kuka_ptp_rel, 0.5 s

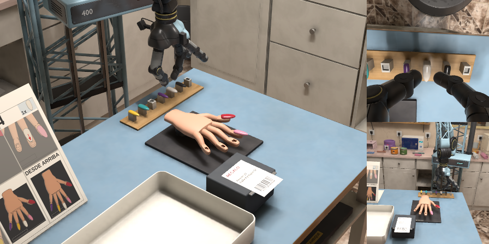R joints 18 26 27 141 -34 18 -68, 457 54 896, -1 2 -100, -30 95 2, 17, tips 0 -22 176, 30 122 159, 0 19 178, -30 125 157. Torso joints 525. Camera 1779 -735 1751, -71 45 -55, 54 84 -2

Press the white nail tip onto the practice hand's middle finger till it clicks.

PTP_REL {A1 -4.00, A2 2.97, A3 -4.64, A4 -0.24, A5 -3.11, A6 -3.18, A7 2.94}
GRIP(17.6)
